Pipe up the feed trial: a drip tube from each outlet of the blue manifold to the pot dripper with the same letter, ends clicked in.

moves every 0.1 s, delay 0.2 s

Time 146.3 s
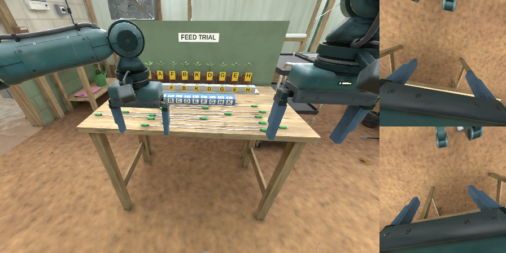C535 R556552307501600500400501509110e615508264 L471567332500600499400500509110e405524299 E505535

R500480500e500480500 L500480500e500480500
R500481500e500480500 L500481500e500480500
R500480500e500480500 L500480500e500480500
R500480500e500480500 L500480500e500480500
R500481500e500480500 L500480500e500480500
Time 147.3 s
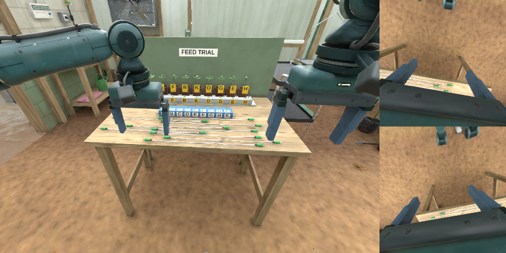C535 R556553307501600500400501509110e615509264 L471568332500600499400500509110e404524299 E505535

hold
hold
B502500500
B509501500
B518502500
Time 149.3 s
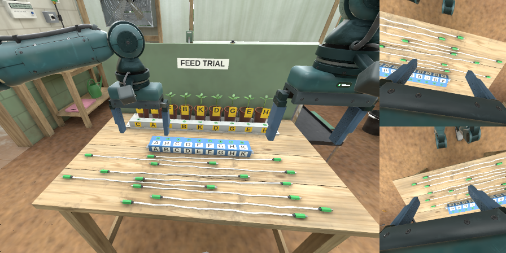C535 R556552307501600499400501509110e615508263 L471567332500600499400500509110e404524298 E505535

B546504501
B539504501
B531503500
B522502500
B513501500
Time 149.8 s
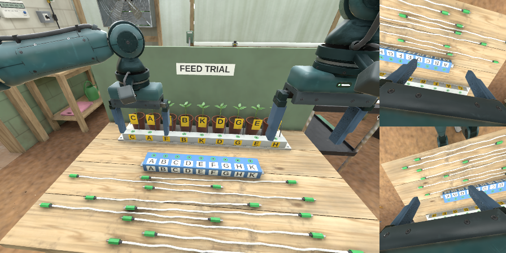C535 R556552307501600499400501509110e615508263 L471568332500600499400500509110e405524298 E505535

hold
hold
B500500500
E496509
E489529
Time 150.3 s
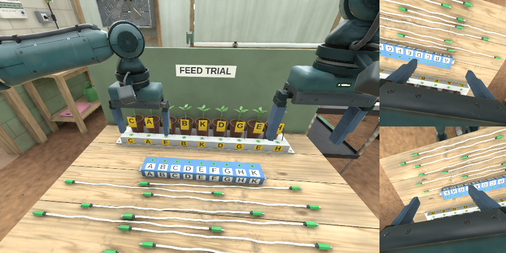C535 R556552307501600499400501509110e615508264 L471567333500600499400500509110e405524299 E505535

E481549
E479554
E484539
hold
hold
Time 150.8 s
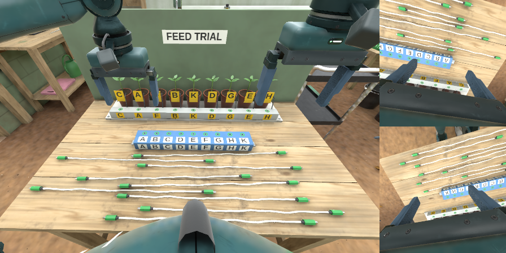C546 R549548312501600500400501501110e612504274 L463563331500600499400500501110e399519292 E501546

hold
hold
hold
hold
hold
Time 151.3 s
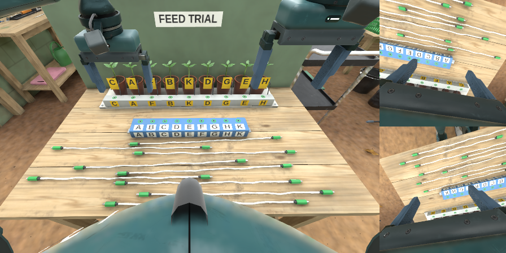C548 R548547313501600500400501499110e611503275 L461562331500600499400500500110e398518291 E500548

L500500501
L501501504502501499500
L502502509504501499500
L502503514507502498500
L502503518509503497500
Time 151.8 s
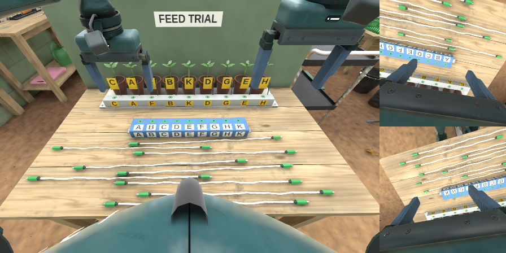C548 R548547313501600500400501499110e611503276 L462562333501600502400501501110e398519291 E500548

L502503522511504497500
L503502527513505497500
L503501532516506496500
L503499536519507497500e495503497
L503496538521509498500
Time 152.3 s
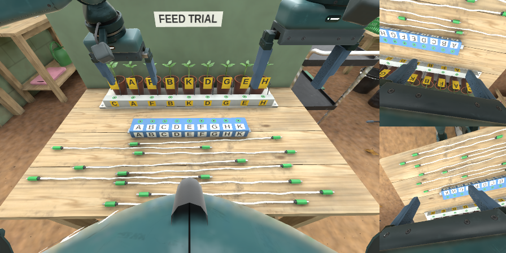C548 R548547313501600500400501499110e611503275 L463564346508597524401506510110e397522291 E500548

L503492540523510499500
L503489541525512500500
L503485541527514501500
L503481540529515503500
L504477537531517506500
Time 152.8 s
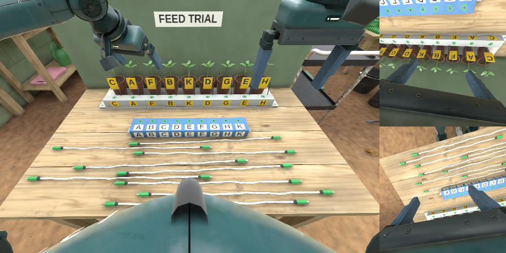C548 R548547313501600500400501499110e611503275 L465559368518578560405498532110e394525290 E500548

L507473532533519509500
L509471526534520511500
L511470518535521514500
L514471509536522516500
L517474500536524519500
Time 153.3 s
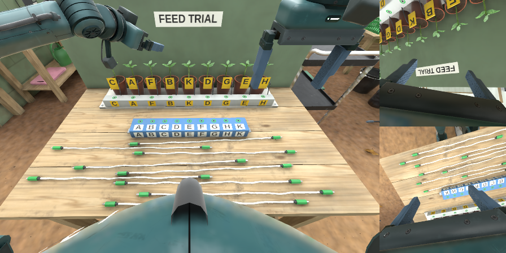C548 R548547313501600500400501499110e611503275 L469545384535537586425456550110e391531288 E500548

L520478491536524523500e493506494
L522483482536524526500e494501494
L525491474535525529500e495496494
L524501468534525531500e495496494
L521513464533526533500e495496494
